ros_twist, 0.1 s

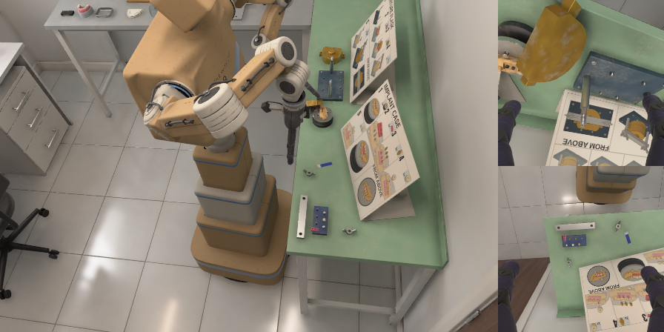R 358 -198 436, 0 0 -100, 0 100 0, 126, tips 0 -74 146, 0 74 147. L 312 335 113, 59 17 -79, -43 89 -12, 126, tips 0 75 146, 0 -74 147. Base. Camera 527 -909 1384, -24 52 -82, 96 25 -12

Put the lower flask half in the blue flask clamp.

right_twist: {linear: {x: 0.000, y: 0.000, z: 0.000}, angular: {x: 0.00, y: 0.00, z: 0.00}}
right_gripper: {position: 0.126}
right_thumb: {thumb_x: 0.000, thumb_y: 0.000, thumb_z: 0.000}
right_index: {index_x: 0.000, index_y: 0.000, index_z: 0.000}
left_twist: {linear: {x: -0.012, y: -0.022, z: -0.008}, angular: {x: -0.21, y: -0.11, z: 0.32}}
left_gripper: {position: 0.126}
left_thumb: {thumb_x: 0.000, thumb_y: 0.000, thumb_z: 0.000}
left_index: {index_x: 0.000, index_y: 0.000, index_z: 0.000}
cmd_vel: {linear: {x: 0.000, y: 0.000}, angular: {z: 0.00}}
